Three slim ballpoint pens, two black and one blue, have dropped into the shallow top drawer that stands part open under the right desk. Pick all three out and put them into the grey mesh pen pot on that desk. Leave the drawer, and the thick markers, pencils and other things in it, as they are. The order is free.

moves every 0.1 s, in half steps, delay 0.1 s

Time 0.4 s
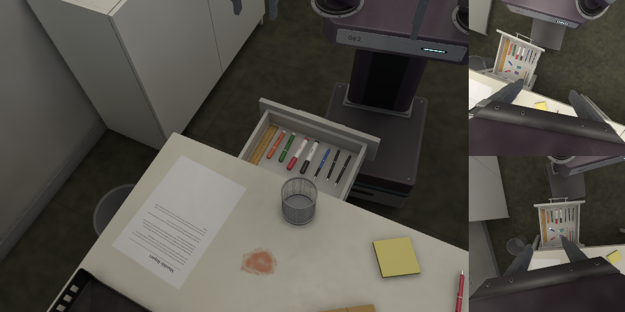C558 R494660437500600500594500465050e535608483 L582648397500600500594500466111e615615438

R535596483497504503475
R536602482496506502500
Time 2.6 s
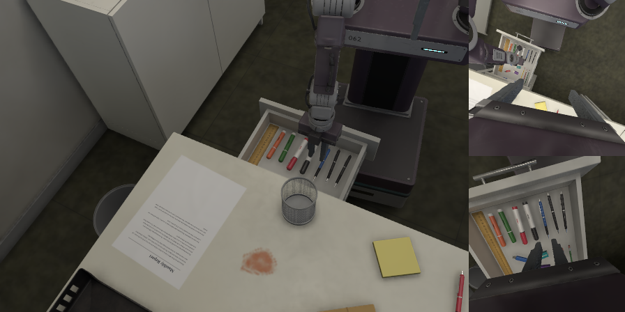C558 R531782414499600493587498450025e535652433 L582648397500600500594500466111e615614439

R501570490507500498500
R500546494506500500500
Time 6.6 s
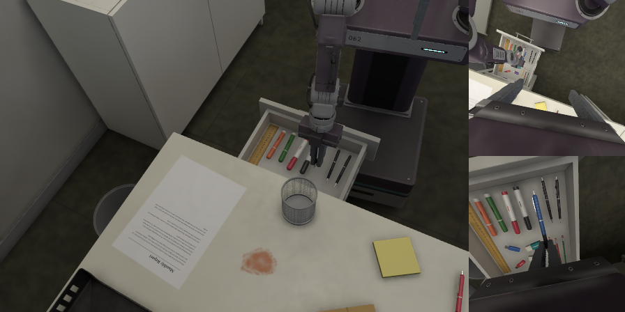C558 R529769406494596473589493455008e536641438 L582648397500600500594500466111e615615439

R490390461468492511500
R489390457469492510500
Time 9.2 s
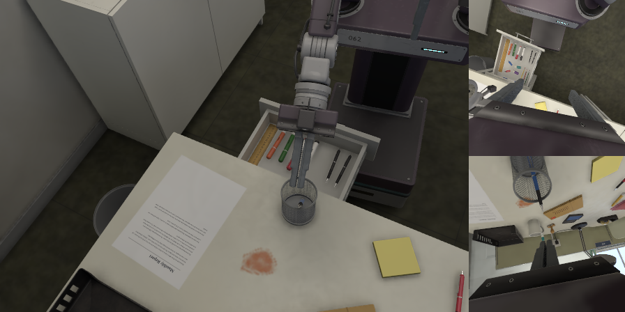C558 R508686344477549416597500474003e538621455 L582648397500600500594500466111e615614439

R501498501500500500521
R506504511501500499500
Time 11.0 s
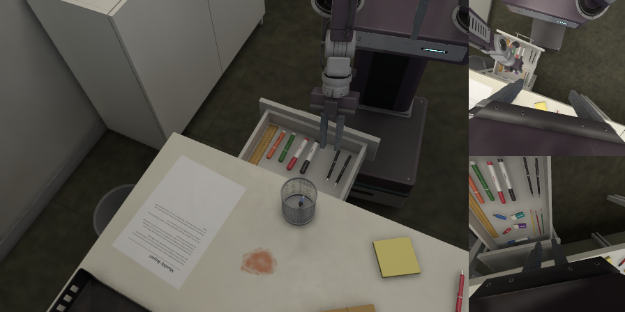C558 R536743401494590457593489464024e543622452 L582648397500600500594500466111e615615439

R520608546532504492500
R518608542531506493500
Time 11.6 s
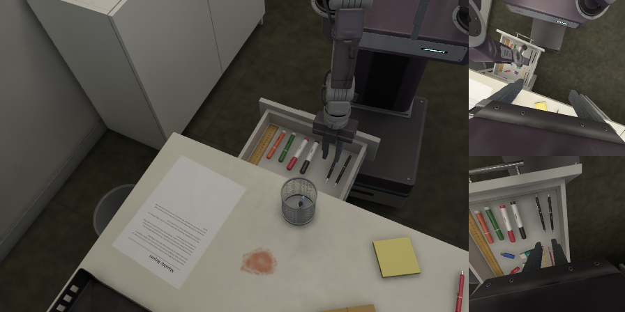C558 R540778411499599489590496457024e543648433 L582648397500600500594500466111e615614439

R500584503516502498500
R499560499510500498500
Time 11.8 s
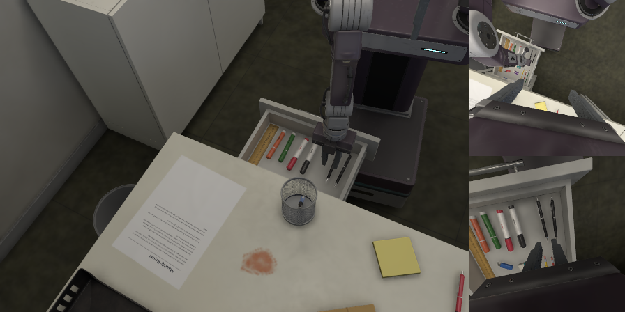C558 R540788412500600495590498456024e542658430 L582648397500600500594500466111e615614439

R499538499506500500500
R500518497
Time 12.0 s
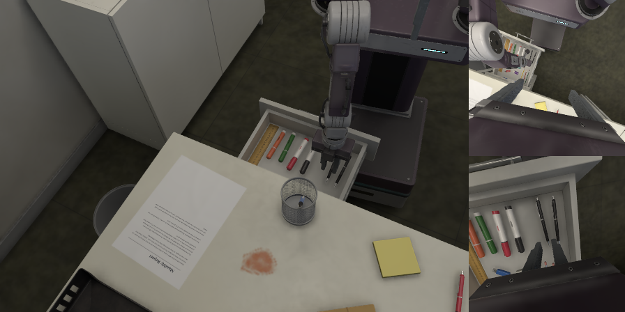C558 R540792412500600498590499456024e542662429 L582648397500600500594500466111e615614439

hold
hold
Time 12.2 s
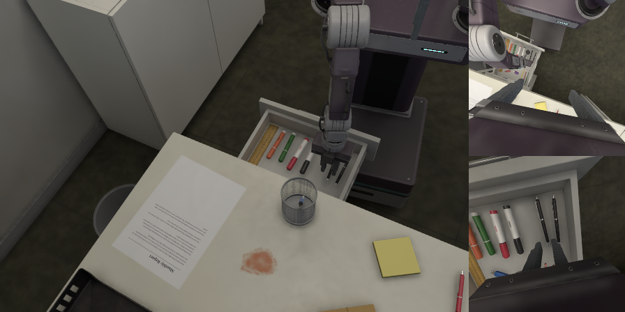C558 R540793411500600498590500456024e542663429 L582648397500600500594500466111e615614439

hold
R499510501
R497524500
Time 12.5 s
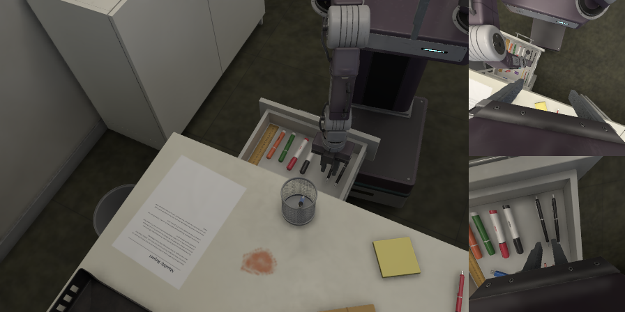C558 R540794411500600498590499456024e542664428 L582648397500600500594500466111e615614439

R499538499500498500500
R499542499
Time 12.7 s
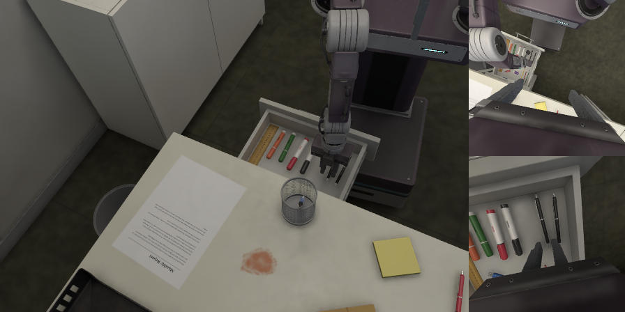C558 R540798411500600498590500456024e542668428 L582648397500600500594500466111e615615439

R500536500
R500524500
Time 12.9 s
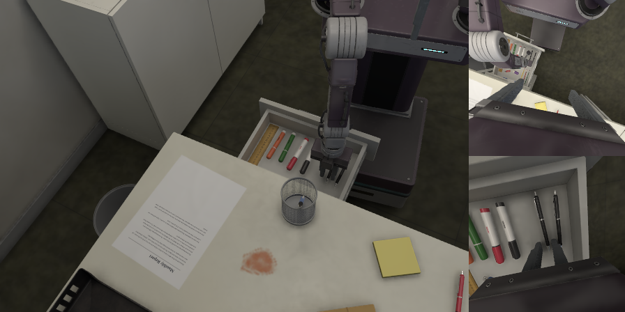C558 R540801411500600499590500457024e542670428 L582648397500600500594500466111e615615439

hold
R500502500
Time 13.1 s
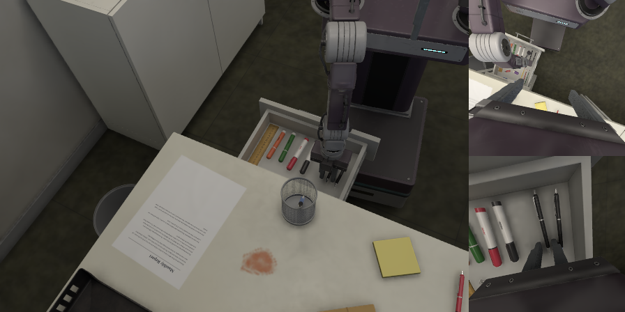C558 R540804411500600498590500457024e542674427 L582648397500600500594500466111e615614439

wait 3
R500498503500500500482
hold
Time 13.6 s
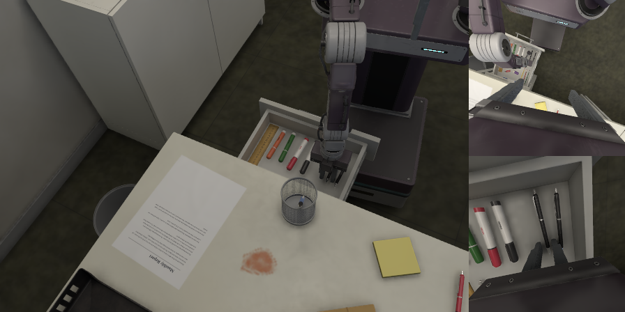C558 R540804411500600498590499457024e542674427 L582648397500600500594500466111e615614439

hold
hold
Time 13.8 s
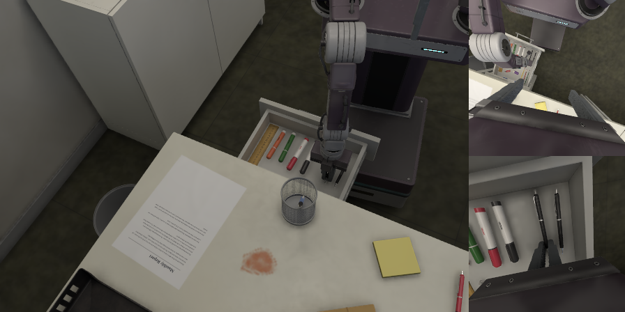C558 R540804411500600498590499457009e542674427 L582648397500600500594500466111e615614439

hold
hold
R500498500500500500497
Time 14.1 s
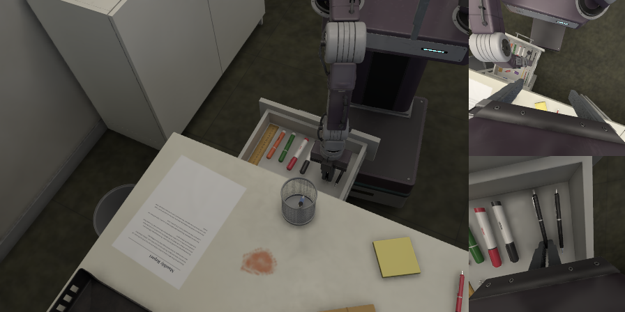C558 R539804411500600498590499457008e542674427 L582648397500600500594500466111e615614439

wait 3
R501484501
R501464501497500500500
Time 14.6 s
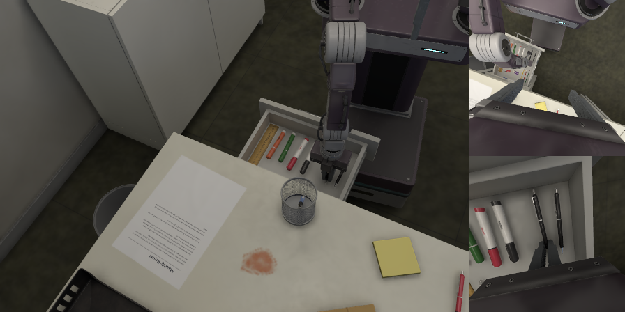C558 R539803411500600498590499457008e542673428 L582648397500600500594500466111e615614439

R499432499493500502500
R496408493487500502500
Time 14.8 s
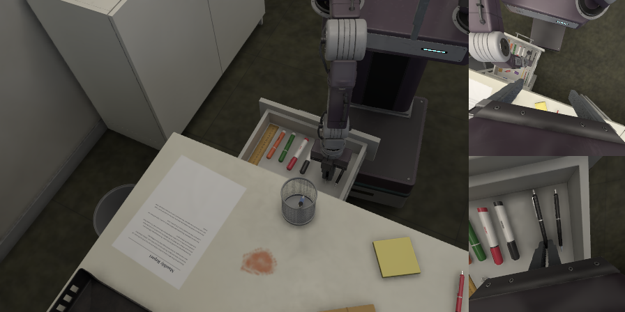C558 R540800411500600498590499457008e542670428 L582648397500600500594500466111e615614439

R490394485480498503500
R484392476475496504500
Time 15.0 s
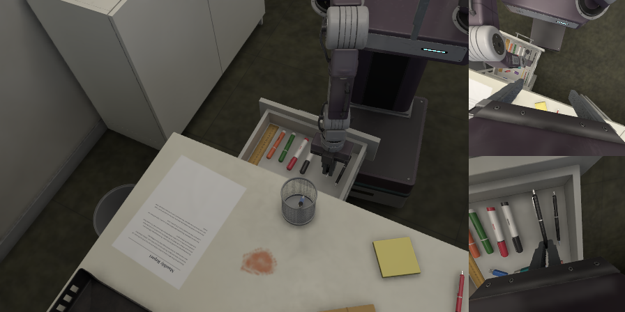C558 R539789410499600491590497457008e541656431 L582648397500600500594500466111e615614439

R481390468469496507500
R479390464468494508500
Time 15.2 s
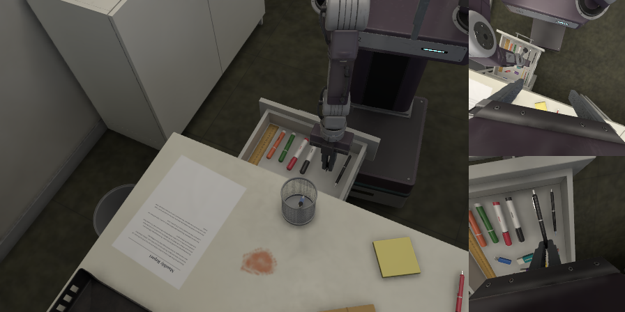C558 R537777407498598481591494459008e541646434 L582648397500600500594500466111e615615439

R476390464468494508500
R475390463469496510500
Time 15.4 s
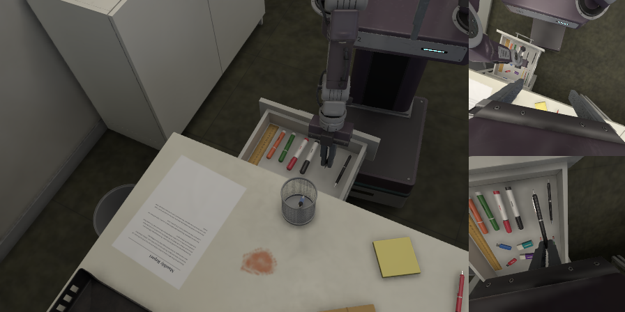C558 R535766403495595470592492461008e540637439 L582648397500600500594500466111e615615439

R476390461469496510500
R475392457471496511500
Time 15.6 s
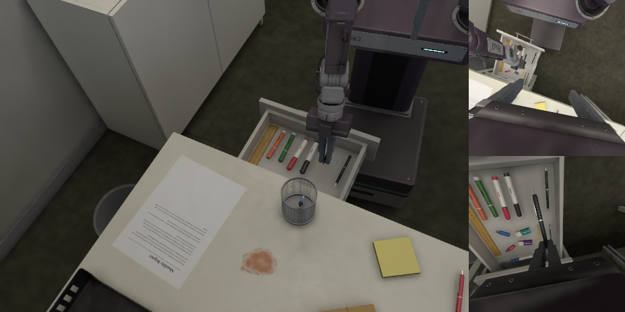C558 R532755399493591460593491463008e540629445 L582648397500600500594500466111e615615439

R473394456473496511500
R471394451476496511500
